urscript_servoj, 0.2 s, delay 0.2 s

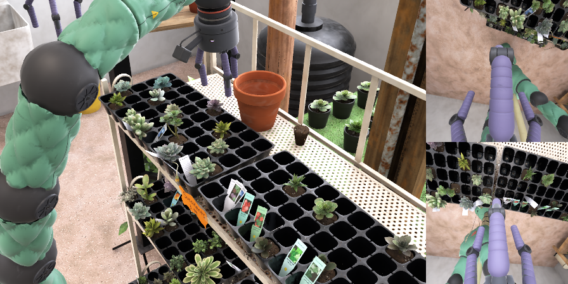R joints 20 -4 7 74 -20 89 -21, 400 -482 767, 10 -6 -99, -4 -100 6, 64. L joints -42 48 -13 44 -16 113 37, 489 -83 823, 0 0 -100, 0 -100 0, 102. Torso joints 348. Camera -423 -633 1227, 79 17 -59, 19 -98 -2
servoj([0.3450, -0.0673, 0.1191, 1.2861, -0.3510, 1.5555, -0.3613]) # right
rq_move(95) # right
servoj([-0.7319, 0.8398, -0.2196, 0.7657, -0.2825, 1.9792, 0.6484]) # left
rq_move(0) # left
set_torso([0.348])

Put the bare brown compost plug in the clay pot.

servoj([0.4355, 0.1118, 0.1591, 1.1825, -0.3542, 1.3086, -0.3736]) # right
